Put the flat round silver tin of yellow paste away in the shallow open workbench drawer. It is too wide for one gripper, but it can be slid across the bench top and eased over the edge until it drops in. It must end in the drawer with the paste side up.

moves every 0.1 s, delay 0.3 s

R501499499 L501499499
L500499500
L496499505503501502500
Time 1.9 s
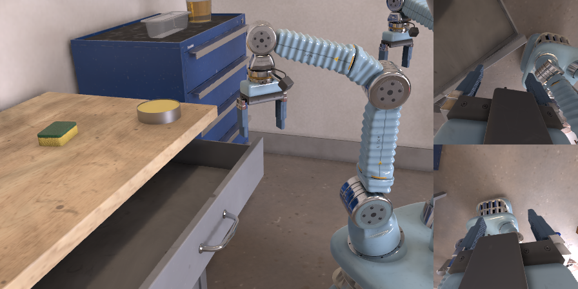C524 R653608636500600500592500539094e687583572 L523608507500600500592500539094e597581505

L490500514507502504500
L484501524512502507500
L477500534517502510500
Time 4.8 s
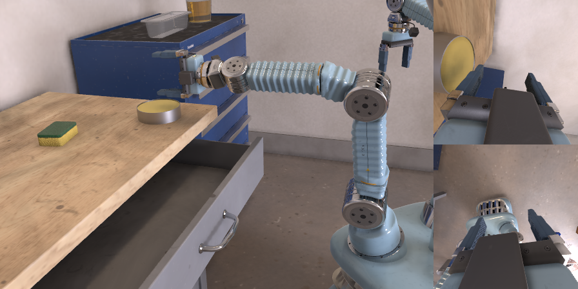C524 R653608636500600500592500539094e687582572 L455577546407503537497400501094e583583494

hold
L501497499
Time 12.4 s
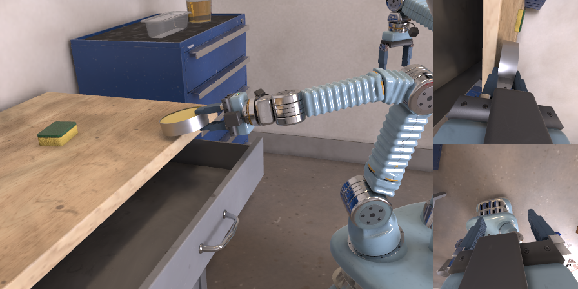C524 R653608636500600500592500539094e687583572 L484599512410522537480402508033e616584502

L526499489495500487500
L513506494494500483500
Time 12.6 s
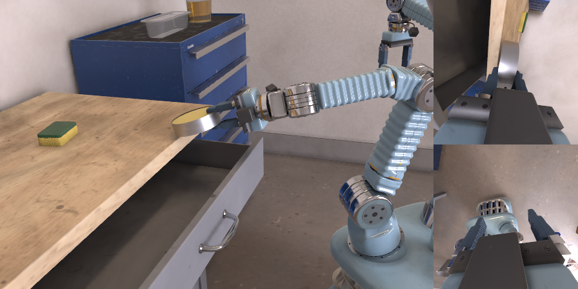C524 R653608636500600500592500539094e687583572 L493597508411529536473404510033e621584508

L501512498493500482500
L491516501493500482500
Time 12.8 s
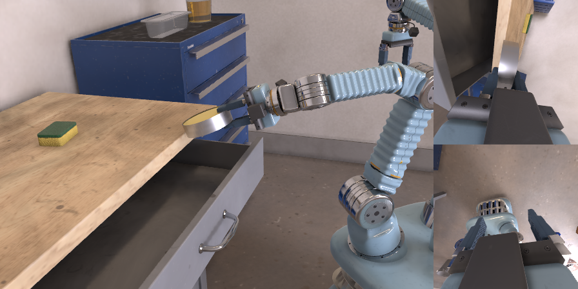C524 R653608636500600500592500539094e687582572 L500597505414537535466407514033e624585513

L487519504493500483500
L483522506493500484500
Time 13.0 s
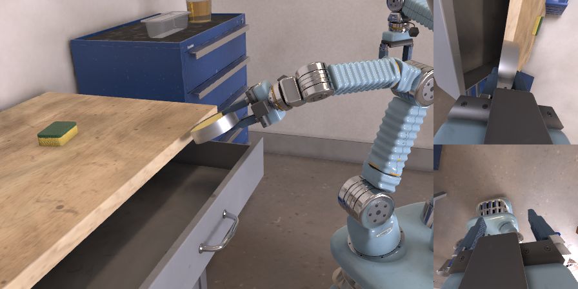C524 R653608636500600500592500539094e687582572 L502599505419549533454413518033e622585518

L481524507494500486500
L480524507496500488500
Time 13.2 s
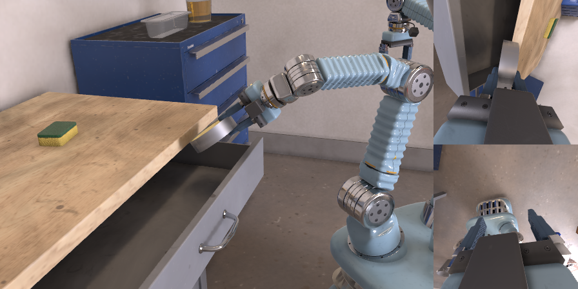C524 R653608636500600500592500539094e687582572 L500603505427561530443421523033e616583520

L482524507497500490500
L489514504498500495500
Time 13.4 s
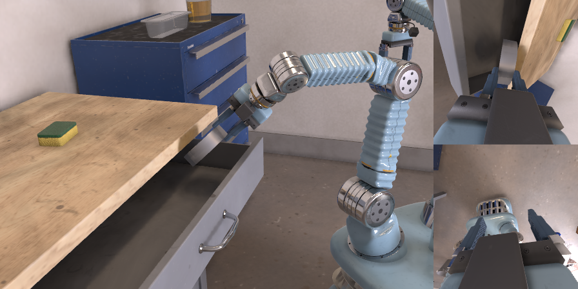C524 R653608636500600500592500539094e687582572 L496607507434570526435429527020e609582521

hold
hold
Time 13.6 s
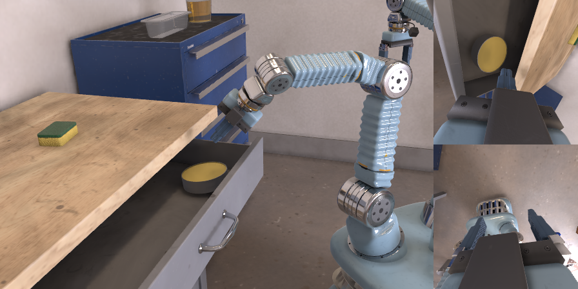C524 R653608636500600500592500539094e687582572 L492613508440576524429436529000e603581521

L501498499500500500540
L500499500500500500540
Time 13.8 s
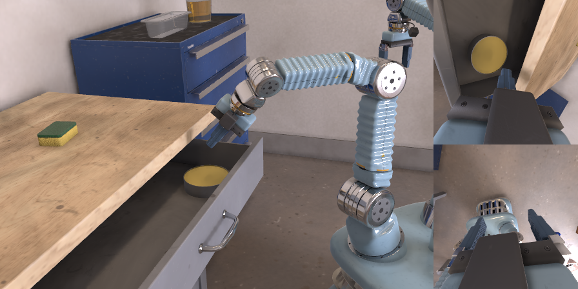C524 R653608636500600500592500539094e687582572 L490616509443579523427438529000e599581520

L500499500500500500540
L501499500500500500532
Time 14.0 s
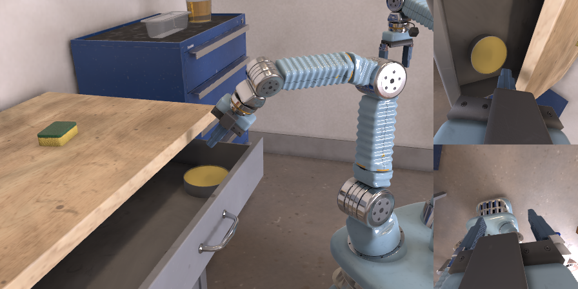C524 R653608636500600500592500539094e687582572 L490616509442578523427438529000e599581520

L501498499
hold
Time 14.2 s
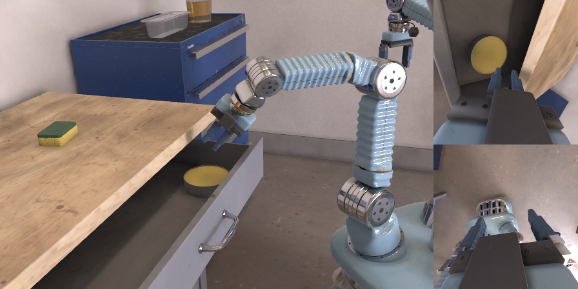C524 R653608636500600500592500539094e687582572 L490616509443579523427438530021e599581520

L501498499
L506492497
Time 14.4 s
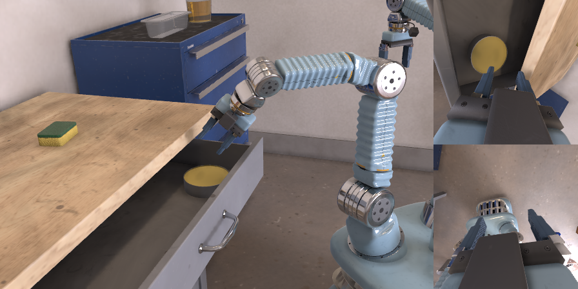C524 R653608636500600500592500539094e687582572 L490616509443579523427438530053e599581520

L512484495
L516476494
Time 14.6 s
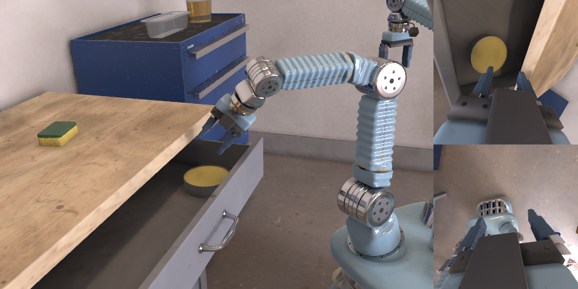C524 R653608636500600500592500539094e687582572 L490616509443579523427438530053e599581520

L517474493500500500511
L516469493
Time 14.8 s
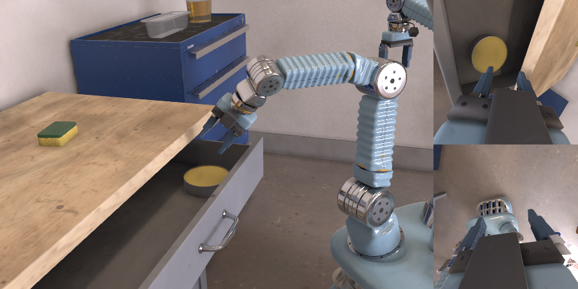C524 R653608636500600500592500539094e687582572 L491614508443579523427438530053e599581520

L515464493500500500523
L512459495
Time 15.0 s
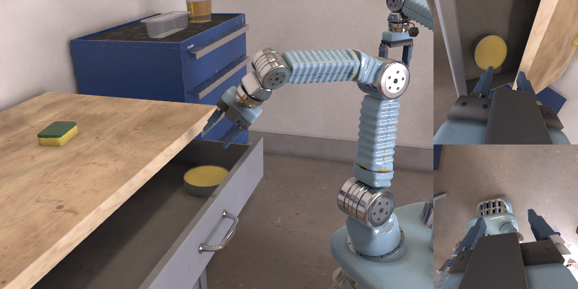C524 R653608636500600500592500539094e687582572 L494609507443579523427438530053e601581520

L509456496500500500516e489499496
L506458497e485499495
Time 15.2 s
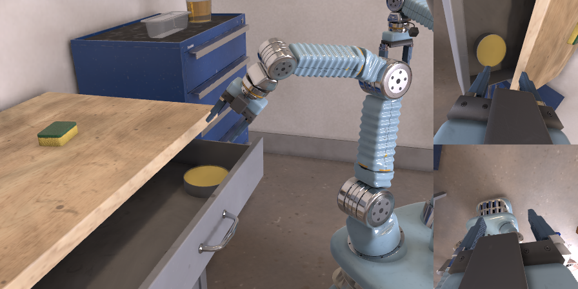C524 R653608636500600500592500539094e687582572 L497605506443579523427438530064e602581520

L505462497e485499494
L503475498
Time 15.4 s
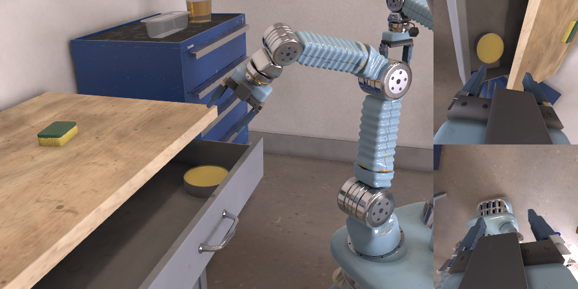C524 R653608636500600500592500539094e687582572 L500595505443579523427438530088e602581519

hold
hold
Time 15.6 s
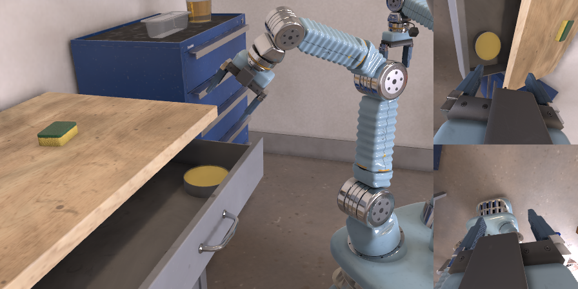C524 R653608636500600500592500539094e687583572 L501588505443579523427438530094e599580519

hold
hold
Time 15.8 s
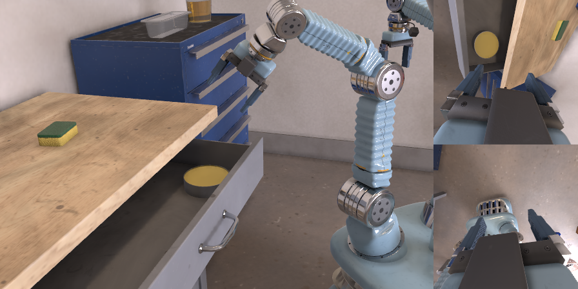C524 R653608636500600500592500539094e687582572 L501582504443579523427438530094e596580517

hold
hold
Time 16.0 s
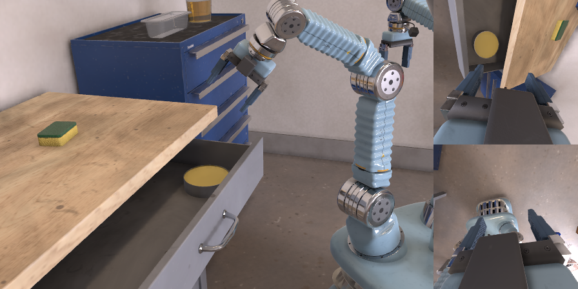C524 R653608636500600500592500539094e687582572 L501582504443579523427438530094e596580517

hold
hold
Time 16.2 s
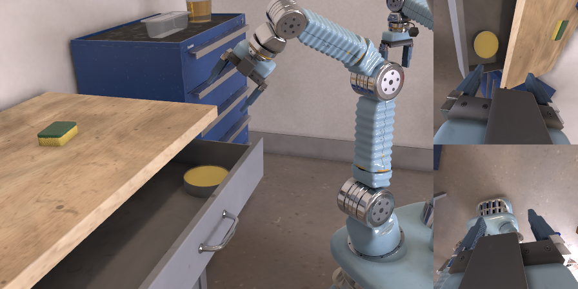C524 R653608636500600500592500539094e687582572 L501582504443579523427438530094e596580517

hold
hold
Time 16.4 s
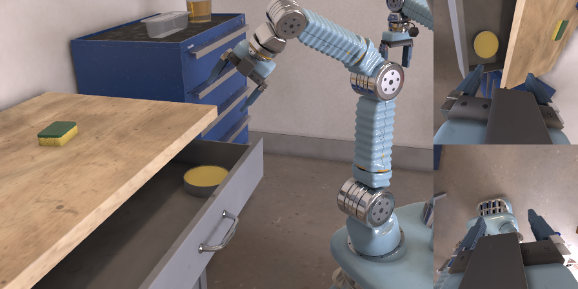C524 R653608636500600500592500539094e687582572 L501582504443579523427438530094e596580517

hold
hold
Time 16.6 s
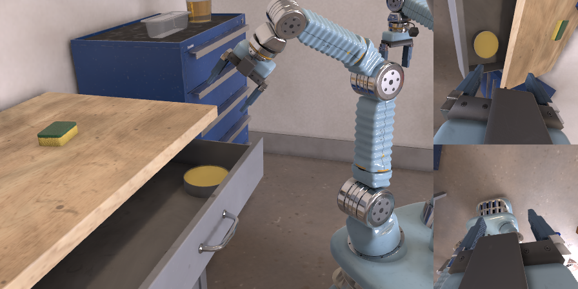C524 R653608636500600500592500539094e687582572 L501582504443579523427438530094e596580517

done
